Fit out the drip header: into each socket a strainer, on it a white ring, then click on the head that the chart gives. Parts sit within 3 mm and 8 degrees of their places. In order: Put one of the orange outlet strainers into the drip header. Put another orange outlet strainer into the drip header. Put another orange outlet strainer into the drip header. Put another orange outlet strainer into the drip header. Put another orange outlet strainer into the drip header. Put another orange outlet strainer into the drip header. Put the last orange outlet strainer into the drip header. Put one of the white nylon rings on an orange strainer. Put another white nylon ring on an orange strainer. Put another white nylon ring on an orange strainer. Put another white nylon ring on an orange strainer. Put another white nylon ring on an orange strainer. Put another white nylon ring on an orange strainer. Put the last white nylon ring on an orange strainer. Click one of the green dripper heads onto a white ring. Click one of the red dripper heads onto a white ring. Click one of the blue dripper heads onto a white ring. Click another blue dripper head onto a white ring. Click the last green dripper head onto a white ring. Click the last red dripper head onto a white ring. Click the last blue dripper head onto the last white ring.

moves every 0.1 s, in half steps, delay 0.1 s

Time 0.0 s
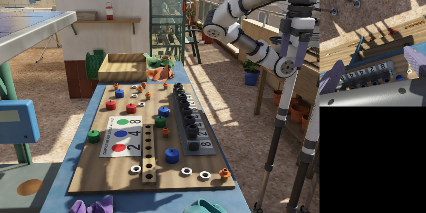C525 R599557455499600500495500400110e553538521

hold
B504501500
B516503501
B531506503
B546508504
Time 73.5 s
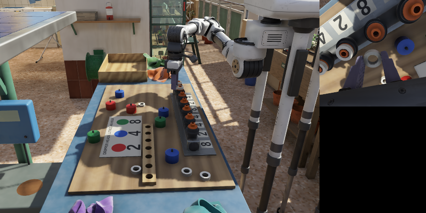C525 R517608532499600502473501404031e561555610

R536498473
hold
hold
hold
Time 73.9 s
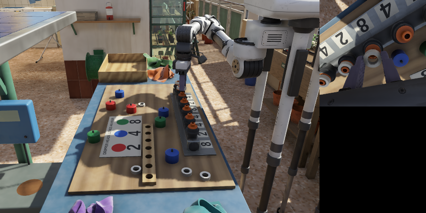C525 R523608527500600501473501404031e560553608

R498510500
R498518500
R498522500
R500522500498500500500
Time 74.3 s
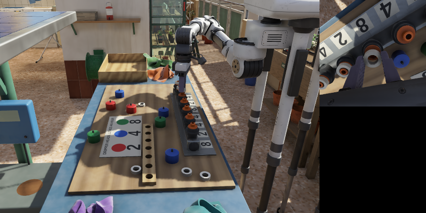C525 R523610527500600501473501404031e560554609

R500520500
R500516500
R500508500
hold
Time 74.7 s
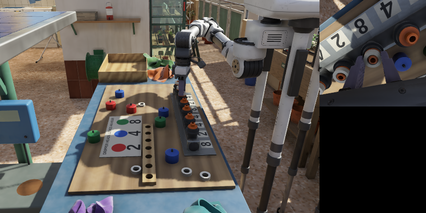C525 R523614527500600500473500404031e560556609

R500502500
hold
R500502500500500500515
hold
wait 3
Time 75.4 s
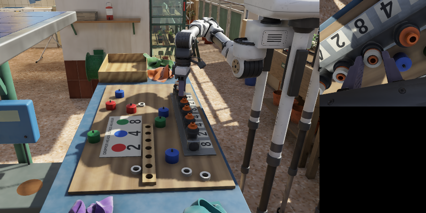C525 R523614527500600500473501404042e560556609

hold
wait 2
R477494507e499492496
R452492513
R422502521
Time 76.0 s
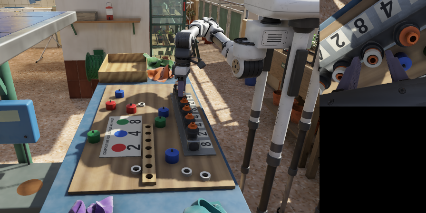C525 R522613528500600500473500404046e560555609

R403516529
R392526533502500500500
R390530533
R390532533
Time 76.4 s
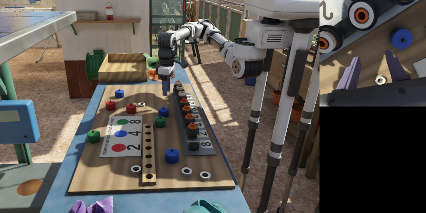C525 R503616533501600500473500404046e553558607

R393534531
R410536526
R432534521
R462522513
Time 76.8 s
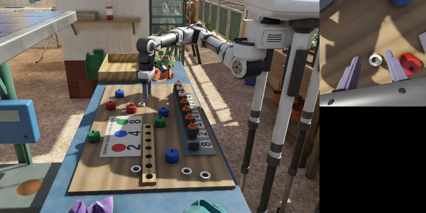C525 R482622540501600500473501404046e544563604

R485508504
hold
hold
R500518500
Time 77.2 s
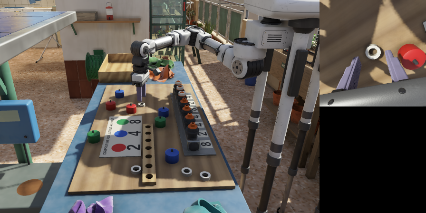C525 R477625541500600500473501404046e542565603

R498534500
R498538498
R498526498
R500518500
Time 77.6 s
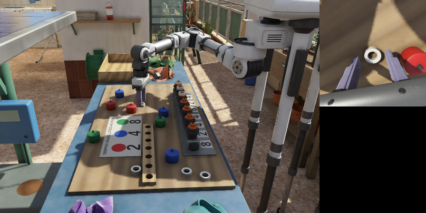C525 R477630541500600500473501404046e541568603

R500512500
hold
hold
R500500500500500500482
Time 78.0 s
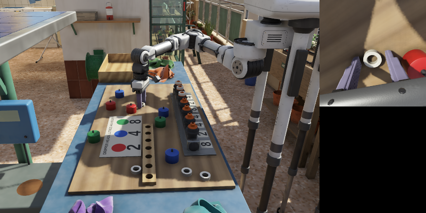C525 R477633541500600501473501404046e541569603

hold
hold
hold
hold
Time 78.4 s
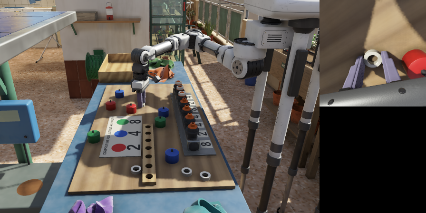C525 R477633541500600501473501404031e541569603

hold
R500500500500500500495
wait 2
R511482493500500500504
R525464483
R545452470
R564450459500498498500
